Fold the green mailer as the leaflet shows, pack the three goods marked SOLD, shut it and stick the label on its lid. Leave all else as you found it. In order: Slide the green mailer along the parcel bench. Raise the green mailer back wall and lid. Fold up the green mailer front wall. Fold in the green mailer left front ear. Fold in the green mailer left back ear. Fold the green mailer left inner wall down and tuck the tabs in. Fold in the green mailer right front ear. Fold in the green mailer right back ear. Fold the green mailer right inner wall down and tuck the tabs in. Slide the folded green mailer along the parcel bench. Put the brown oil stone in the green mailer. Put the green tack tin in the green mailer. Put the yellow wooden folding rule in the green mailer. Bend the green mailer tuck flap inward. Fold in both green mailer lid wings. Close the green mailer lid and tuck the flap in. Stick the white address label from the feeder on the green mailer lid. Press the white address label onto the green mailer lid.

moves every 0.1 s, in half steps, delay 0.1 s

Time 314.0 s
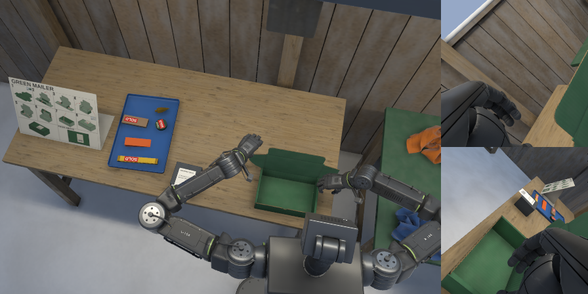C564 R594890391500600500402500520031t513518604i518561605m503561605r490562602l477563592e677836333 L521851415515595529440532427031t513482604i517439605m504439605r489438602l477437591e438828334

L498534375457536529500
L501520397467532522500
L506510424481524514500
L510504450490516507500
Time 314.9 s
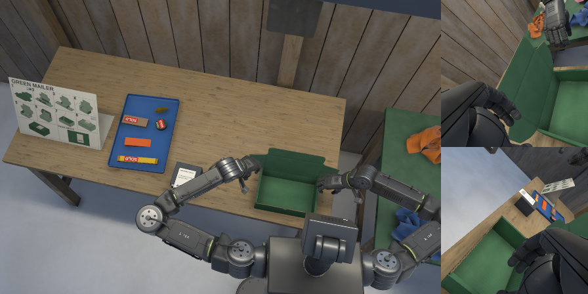C564 R594890391500600500402500520031t513518604i518561605m503561605r490562602l477563592e677836334 L518858396500600500424500435031t513482604i517439605m504439605r489438602l477437591e437826332

hold
L510498480
hold
L509498478
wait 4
R491492474500496500500
R505470476500506500500e478508531
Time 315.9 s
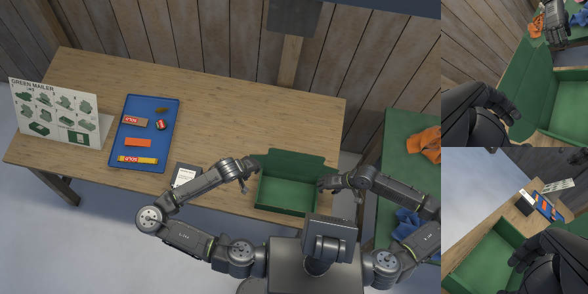C564 R594890391500600500402500520031t513518604i518561605m503561605r490562602l477563592e677836334 L518858396500600500424500435031t513482604i517439605m504439605r489438602l477437591e437826331

R533434478497528500500e494498509
R563394478497552500500e513486483
R589366472499572498500e523474463
R597358466502580499500e526474454
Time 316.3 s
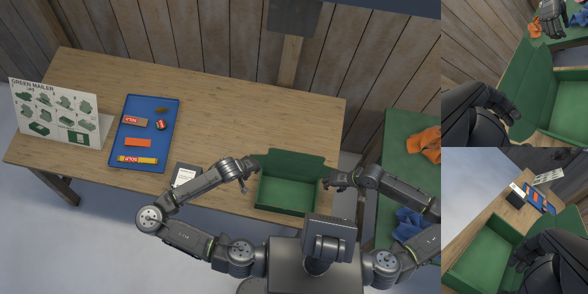C564 R600882392500600499406501535031t513518604i518561605m503561605r490562602l477563592e680833328 L518858396500600500424500435031t513482604i517439605m504439605r489438602l477437591e437826331

R589374462504574499500e515476467
R562410467506554501500e504486492
R533448474e490504527
R511478482503510500500
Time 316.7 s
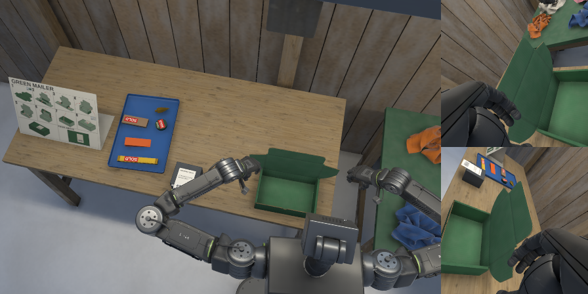C564 R616862389500600499430501571031t513518604i518561605m503561605r490562602l477563592e687826312 L518858395500600500424500435031t513482604i517439605m504439605r489438602l477437591e437826331

hold
hold
hold
hold
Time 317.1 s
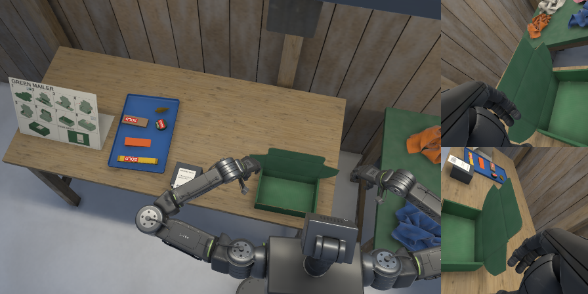C564 R617859388500600500434500576031t513518604i518561605m503561605r490562602l477563592e688825310 L518858396500600500424500435031t513482604i517439605m504439605r489438602l477437591e437826331

hold
R495498486
R495496486
hold
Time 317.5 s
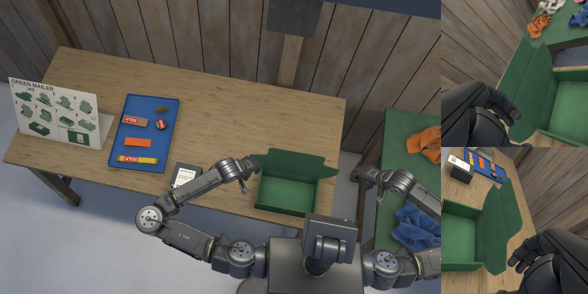C564 R617859388500600500434500576031t513518604i518561605m503561605r490562602l477563592e688825310 L518858395500600500424500435031t513482604i517439605m504439605r489438602l477437591e437826331

hold
hold
R498498487
B501503500
B504509501
